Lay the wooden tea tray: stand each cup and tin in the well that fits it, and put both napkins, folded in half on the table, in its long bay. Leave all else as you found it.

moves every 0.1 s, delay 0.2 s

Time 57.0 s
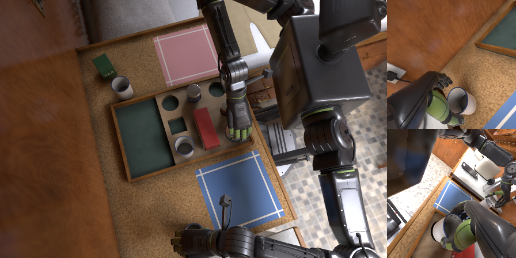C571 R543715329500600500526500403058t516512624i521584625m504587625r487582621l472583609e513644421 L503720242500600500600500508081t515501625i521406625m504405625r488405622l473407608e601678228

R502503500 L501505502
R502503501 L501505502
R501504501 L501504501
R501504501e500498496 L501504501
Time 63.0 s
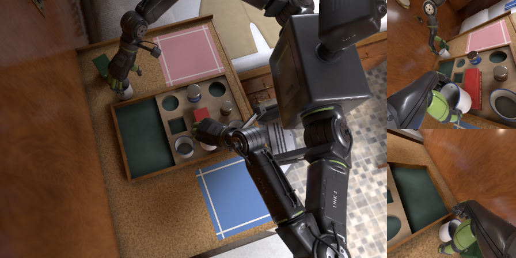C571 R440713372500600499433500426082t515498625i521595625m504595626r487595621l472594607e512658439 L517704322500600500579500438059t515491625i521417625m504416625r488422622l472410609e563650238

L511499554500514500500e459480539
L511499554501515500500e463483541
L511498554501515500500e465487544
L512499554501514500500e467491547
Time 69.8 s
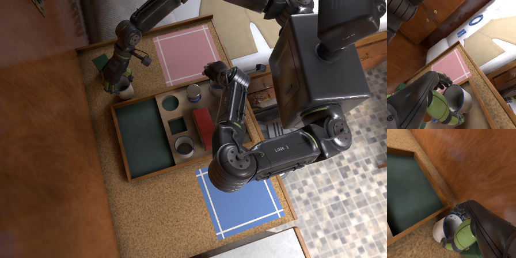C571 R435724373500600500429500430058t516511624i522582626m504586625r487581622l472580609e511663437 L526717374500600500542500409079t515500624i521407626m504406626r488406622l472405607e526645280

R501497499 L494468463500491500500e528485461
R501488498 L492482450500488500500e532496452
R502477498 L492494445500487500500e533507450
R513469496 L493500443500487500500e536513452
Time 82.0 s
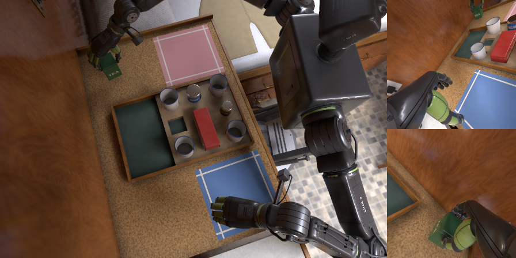C571 R427708387485599491416483448053t516513624i521582625m504581625r487581621l472577609e516656447 L532703262500600501598500482079t515500624i521407626m504406626r488406622l472405607e617691232

R537478469501505499500
R539485468500505499500
R541491467500505498500e506480491
R541495467500505498500e503485488
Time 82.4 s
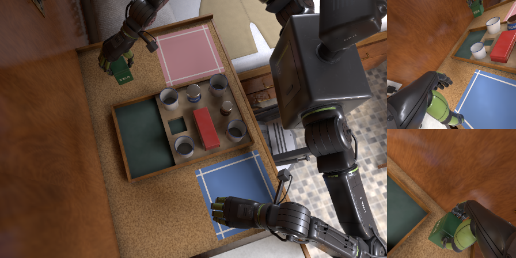C571 R443698374486599493413484454053t516513624i521582625m504581625r487581621l472577609e521641445 L532703262500600501598500482079t515500624i521407626m504406626r488406622l472405607e617691232

R541497466500505499500
R541498466501505499500
R541498466501505499500
R542498466500505499500e503483472
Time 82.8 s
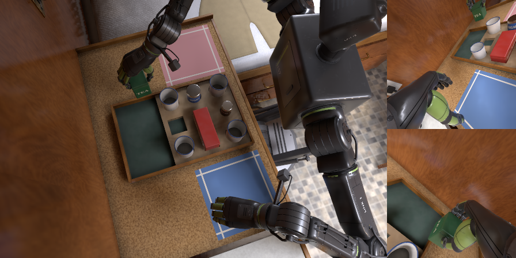C571 R461698359487599495409486460053t516513624i521582625m504581625r487581621l472577609e522634438 L532703262500600501598500482079t515500624i521407626m504406626r488406622l472405607e617691232

R542498467500505499500e504483469
R541498467500505499500t499519497i499489499m501493499r501497500e504485466
R539502468501504499500e503488464
R530516476501503499500e497499468
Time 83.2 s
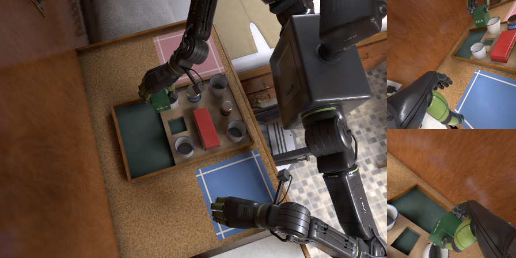C571 R479698344489599496406488467053t516513624i521581625m504581625r487581621l472577609e524627425 L532703262500600501598500482079t515500624i521407626m504406626r488406622l472405607e617691232

R520529485500502499500e486518480
R510532494
R503524499
R501512501
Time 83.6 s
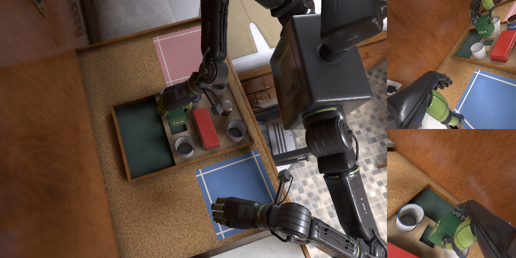C571 R489708336490599497405490470053t515513624i521581625m504581625r488581622l472577609e520631416 L532704261500600501598500482079t515500624i521407626m504406626r488406622l472405607e617691232

R501503501
hold
hold
hold
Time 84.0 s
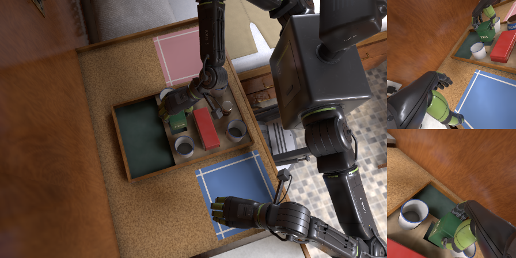C571 R489712336490599497405490470053t515513624i521581625m504581625r488581622l472577609e519633415 L532703262500600501598500482079t515500624i521407626m504406626r488406622l472405607e617691232

hold
hold
R500498502
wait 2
R501499501
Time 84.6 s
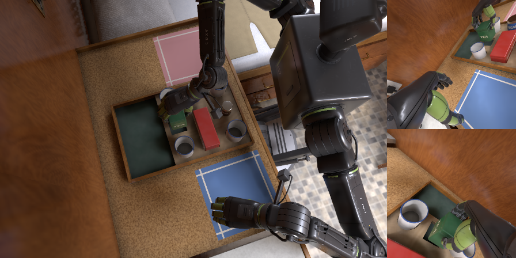C571 R488712336490599497405490470053t515513624i521581625m504581625r488581622l472577609e519633415 L532703262500600501598500482079t515500624i521407626m504406626r488406622l472405607e617691232

hold
R501500500
R501502499
R500503499499499501500
R500503498e495508501
R500503498499499501500e494511501
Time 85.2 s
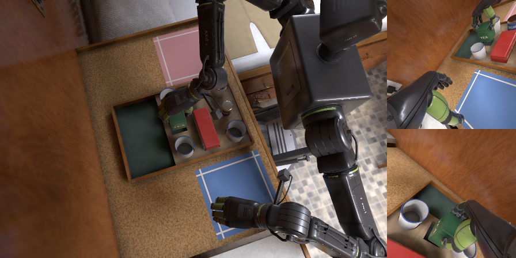C571 R488713335490599496406489469053t515513624i521581625m504581625r488581622l472577609e518634415 L532703262500600501598500482079t515500624i521407626m504406626r488406622l472405607e617691232

R500504498499499501500e494511501
R500504499e495509500
R501503500500499500500
R501504500
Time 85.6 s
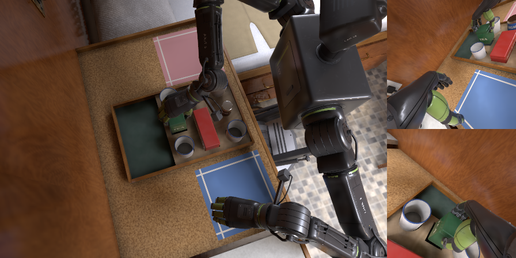C571 R488715334489599495406488468053t515513624i521581625m504581625r488581622l472577609e516638415 L532703262500600501598500482079t515500624i521407626m504406626r488406622l472405607e617691232

R501504501
R501504501
R501504501
R501504501
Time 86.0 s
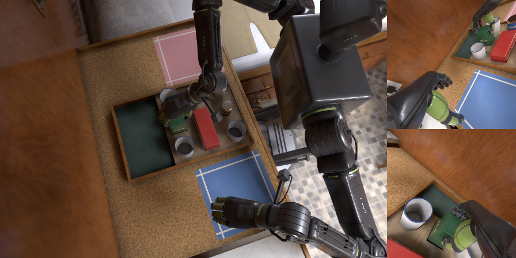C571 R488717334489599495406488468053t515513624i521581625m504581625r488581622l472577609e515640415 L532703262500600501598500482079t515500624i521407626m504406626r488406622l472405607e617691232

R501504501
R501504501
R501504501
R501504502
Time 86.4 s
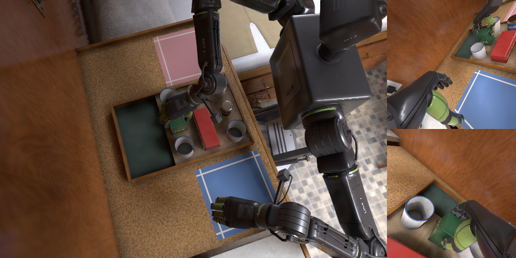C571 R488720334489599495406488468053t515513624i521581625m504581625r488581622l472577609e514641414 L532703262500600501598500482079t515500624i521407626m504406626r488406622l472405607e617691232

R501504502
R500504501
hold
hold
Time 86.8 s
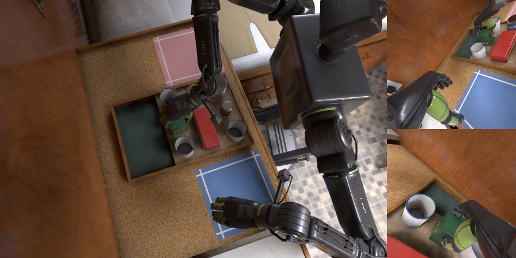C571 R488721334489599495406488468053t515512624i520581625m504581625r488581622l472577609e514643414 L532703262500600501598500482079t515500624i521407626m504406626r488406622l472405607e617691232

hold
Rt500513499i500493500m500496500r500498500 L507499498502495500500
R501499501t500503500i500498500m500499500r500499500 L515499494504489500500
Rt500499500i500502500m500502500r500502500l500502500 L523501489507482500500
